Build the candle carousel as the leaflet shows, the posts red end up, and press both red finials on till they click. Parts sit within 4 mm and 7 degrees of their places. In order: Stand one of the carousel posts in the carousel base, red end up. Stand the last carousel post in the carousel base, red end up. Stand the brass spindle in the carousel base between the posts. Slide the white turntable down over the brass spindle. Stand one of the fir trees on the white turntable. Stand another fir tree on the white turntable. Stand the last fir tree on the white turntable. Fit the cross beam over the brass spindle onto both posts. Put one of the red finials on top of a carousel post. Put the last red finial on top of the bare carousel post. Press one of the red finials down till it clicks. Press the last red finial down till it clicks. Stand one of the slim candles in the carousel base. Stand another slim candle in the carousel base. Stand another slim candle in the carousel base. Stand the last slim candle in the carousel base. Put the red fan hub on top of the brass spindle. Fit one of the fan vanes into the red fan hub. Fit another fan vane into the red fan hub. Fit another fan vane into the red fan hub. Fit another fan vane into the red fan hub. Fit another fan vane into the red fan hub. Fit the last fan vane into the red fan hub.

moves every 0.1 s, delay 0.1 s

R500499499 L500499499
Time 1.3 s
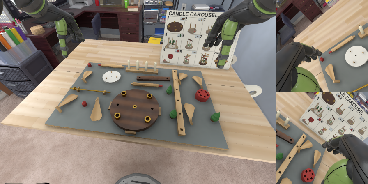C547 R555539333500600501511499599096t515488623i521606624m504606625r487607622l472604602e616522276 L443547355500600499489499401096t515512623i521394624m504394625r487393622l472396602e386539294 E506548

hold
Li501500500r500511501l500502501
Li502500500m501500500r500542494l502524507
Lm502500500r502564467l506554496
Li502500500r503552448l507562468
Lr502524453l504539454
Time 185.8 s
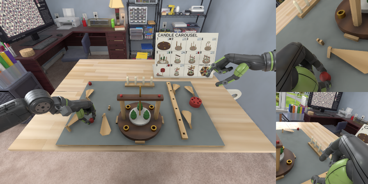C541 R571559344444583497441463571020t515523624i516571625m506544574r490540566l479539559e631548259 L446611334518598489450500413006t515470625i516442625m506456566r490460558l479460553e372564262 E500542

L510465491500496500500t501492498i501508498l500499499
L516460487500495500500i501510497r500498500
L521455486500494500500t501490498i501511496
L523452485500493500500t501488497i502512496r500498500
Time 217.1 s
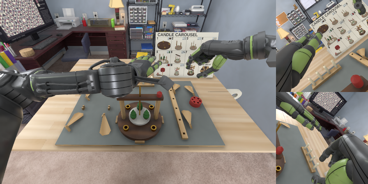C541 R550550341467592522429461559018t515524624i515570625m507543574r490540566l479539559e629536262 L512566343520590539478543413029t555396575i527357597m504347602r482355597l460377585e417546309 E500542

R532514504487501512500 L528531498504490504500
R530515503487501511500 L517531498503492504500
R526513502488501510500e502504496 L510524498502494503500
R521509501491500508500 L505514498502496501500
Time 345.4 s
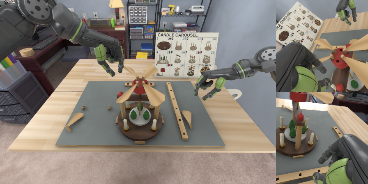C541 R563578340468591473417486553009t515530624i515564626m507543574r490540566l478539559e626556272 L480548336521597491422512439003t515467624i516440626m507457570r490459562l479460556e394538294 E500542

R489514492494486490500 L447508507500496489500r500500502
R489510492494486490500 L446509507500495489500m500500502r500500502e470518461
R489513492494486490500 L447513507500495488500m500500502r500500502l500500502
R490521492494486490500 L449516507500495489500
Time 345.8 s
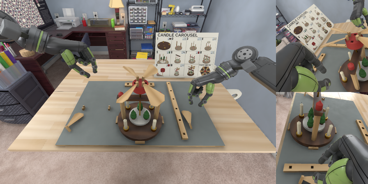C541 R559585336489591459406504534009t515530624i515564626m507543574r490540566l478539559e619557282 L457552340539592494429525434004t515467624i516440626m507457573r490459564l478460558e379548278 E500542

R492530492494487491500 L453518506500496490500
R494534492495488492500 L458518505500497490500r500501501
R496528494496490493500 L468514504500497493500
R497519496498493496500 L479509502500498495500
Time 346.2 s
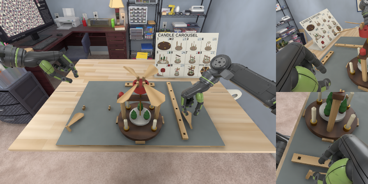C541 R557598333510587452403519515009t515530624i515564626m507543574r490540566l478539559e613560290 L438560343553585497439536430004t515467624i516440626m507457574r490460566l478460559e372554263 E500542

R499509497499497498500 L490504501
hold
R501499499
hold
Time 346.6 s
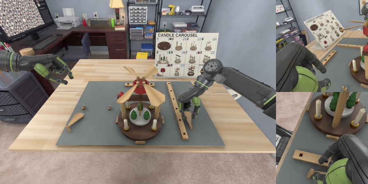C541 R556602332515586451403522510009t515530624i515564626m507543574r490540566l478539559e611562292 L433562343556583497441538429004t515467624i516440626m507457574r490460566l478460559e371555260 E500542

hold
hold
R501500499 L502499498
R502500499 L503499498
L502499499
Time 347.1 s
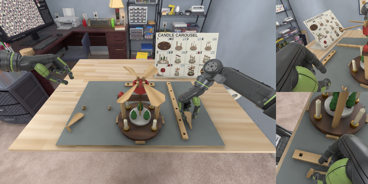C541 R556602332515586451403522510009t515530624i515564626m507543574r490540566l478539559e611562292 L434562343556583497440538429004t515467624i516440626m507457574r490460566l478460559e371555260 E500542

hold
hold
R502506494e504499496
R504512490501500500500
R504513490
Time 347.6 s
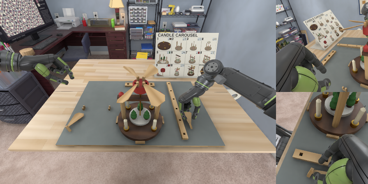C541 R557604332514586451403522510009t515530624i515564626m507543574r490540566l478539559e612562291 L434562343556583497440538429004t515467624i516440626m507457574r490460566l478460559e371555261 E500542

R503511492
R502507495
hold
hold
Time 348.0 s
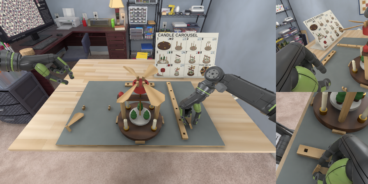C541 R558608329514586451403522511009t515530624i515564626m507543574r490540566l478539559e614563288 L434561343556583497440538429004t515467624i516440626m507457574r490460566l478460559e371555261 E500542

Rt500505500i500494500
hold
Rt500505500i501494500
Rt500505500i501494500
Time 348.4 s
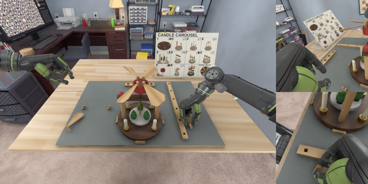C541 R558609329514586451403522511003t515534624i516559626m507543574r490540566l478539559e614563288 L434562343556583497440538429004t515467624i516440626m507457574r490460566l478460559e371555261 E500542

Rt500505500i501494500
Rt500505500i501493500
Rt501504499i501495498
Rt501509496i502490495m500500498r500501498l501500498
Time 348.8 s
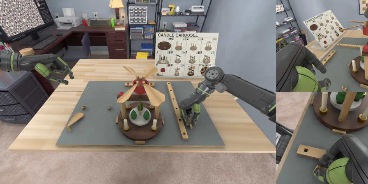C541 R558608329514586452403522511000t515536625i516556627m507543574r490540566l478539559e614563288 L434562343556583497440538429004t515467624i516440626m507457574r490460566l478460559e371555261 E500542

Rt501515494i502486494m500500497r500500497
Rt502517494i502488494m500500497l501501497
Rt502517494i502486494m500500497r500500497
Rm500500497r500500497l501501498
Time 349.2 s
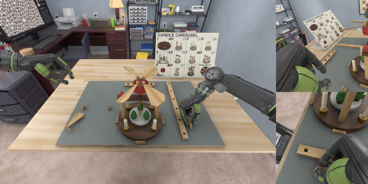C541 R558608329514586451403522510000t514537624i516554625m507543571r490540563l479540557e614563288 L434562343556583497440538429004t515467624i516440626m507457574r490460566l478460559e371555261 E500542

Rm500500497r500500497l500500498
hold
Rt503515495m500500497r500500497l500500498
R501497499
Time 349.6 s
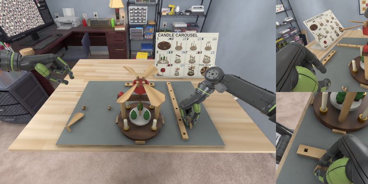C541 R558609329514586451403522510000t514537624i516554625m507544568r490540560l479540555e614563288 L434562343556583497440538429004t515467624i516440626m507457574r490460566l478460559e371555261 E500542

R500488499m500500497r500501497l500501498
R499478499501502500500
R496472500502507500500m500501498l500501498
R494469500503512500500
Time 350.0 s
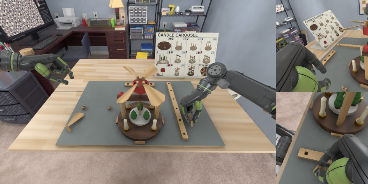C541 R558602329513587452403522513000t515537624i516554625m507544564r490541557l478541552e614562288 L434562343556583497440538429004t515467624i516440626m507457574r490460566l478460559e371555261 E500542

R492467501504515499500m500501498r500501499l500501499
R490466501505517499500
R490466501505518499500e507485493
R490466501505518500500r499502499e506482494
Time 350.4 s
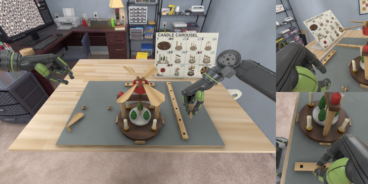C541 R553588329503590456410522537000t515537624i516554625m507545563r490542556l478542551e617557285 L434562343556583497440538429004t515467624i516440626m507457574r490460566l478460559e371555261 E500542

R490466500505517500500e506485493
R490467500505517499500
R489466500505518499500
R489466501505518500500
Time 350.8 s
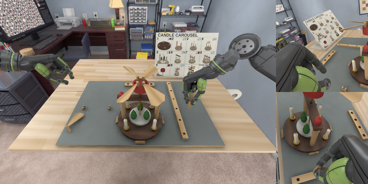C541 R548574330494593463423519561000t515537624i516554625m507545562r490543556l478542551e620550282 L434562343556583497440538429004t515467624i516440626m507457574r490460566l478460559e371555261 E500542

R488468501505517500500
R485470500504517499500
R480474501504518499500
R476478502504518499500
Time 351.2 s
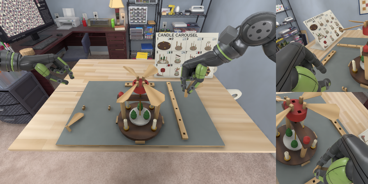C541 R541560331486595473443514581000t515537624i516554625m507545562r490543556l478542551e619544283 L434562344556583497440538429004t515467624i516440626m507457574r490460566l478460559e371555261 E500542

R473481503504518499500e485480514
R471482503504518499500
R470483502504518499500
R470484503504518499500
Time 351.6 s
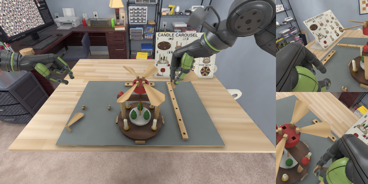C541 R529552333481597483467510594000t515537624i516554625m507545562r490543556l478542551e613535289 L434561344556583497440538429004t515467624i516440626m507457574r490460566l478460559e371555261 E500542

R470487503504518499500
R469489503503518500500
R470491503503517500500
R473493503503515499500
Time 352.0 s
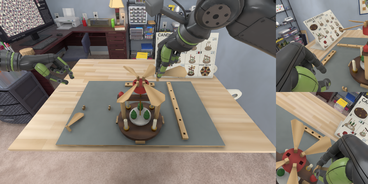C541 R515547335479598494494505600000t515537624i516554625m507545562r490543556l478542551e600526297 L434561344556583497440538429004t515467624i516440626m507457574r490460566l478460559e371555261 E500542

R482500501502511499500e477486508
R491507500501506500500
R498506499
hold
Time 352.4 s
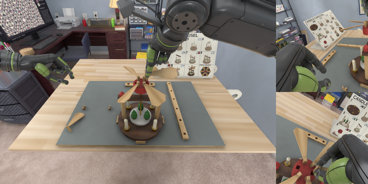C541 R508549337480598499508502600000t515537624i516554625m507545562r490543556l478542551e591520301 L434562343556583497440538429004t515467624i516440626m507457574r490460566l478460559e372555261 E500542

hold
hold
R501501497504501501500
R501504496507502503500
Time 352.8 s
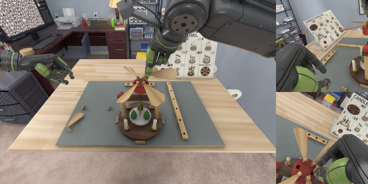C541 R508549336479598500508502600000t515537624i516554625m507545562r490543556l478542551e590521301 L434562343556583497440538429004t515467624i516440626m507457574r490460566l478460559e371555261 E500542

R502504496506502503500
R502503497504501502500
R501503498502501501500
R501504499
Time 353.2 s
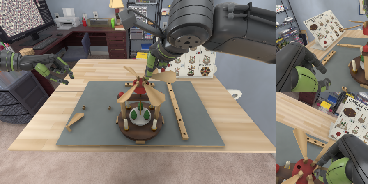C541 R508551336476597508511494599000t515537624i516554625m507545562r490543556l478542551e593522300 L434562343556583497440538429004t515467624i516440626m507457574r490460566l478460559e371555261 E500542

R501504499
R501505498t504516495i503486495
R502506498
R502506499
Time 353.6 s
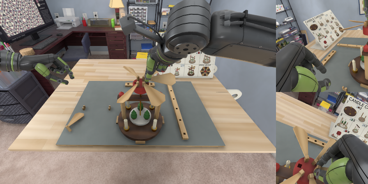C541 R508553336476597509511494599000t515537624i517555626m507545562r490543556l478542551e593523301 L434562344556583497440538429004t515467624i516440626m507457574r490460566l478460559e371555261 E500542

R501504499
Ri501484494
hold
hold
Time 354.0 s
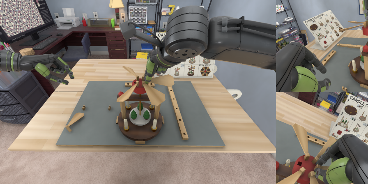C541 R508555336476597509511494599000t516538624i518555626m507545562r490543556l478542551e593524301 L434562343556583497440538429004t515467624i516440626m507457574r490460566l478460559e371555261 E500542

Rt501508497i500492497
Rt500501500i500501500
R501499498t500498500i500502500
Rt500496500i500504500
Rt500495500i500504500
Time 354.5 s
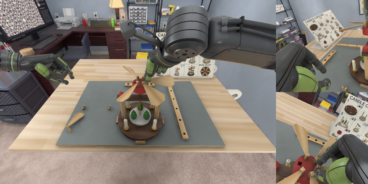C541 R508555336476597509511494599000t515537625i518557627m507545562r490543556l478542551e593524301 L434562344556583497440538429004t515467624i516440626m507457574r490460566l478460559e371555261 E500542

hold
Rt501499500i500503500m500500501r500499501l500500501
hold
hold
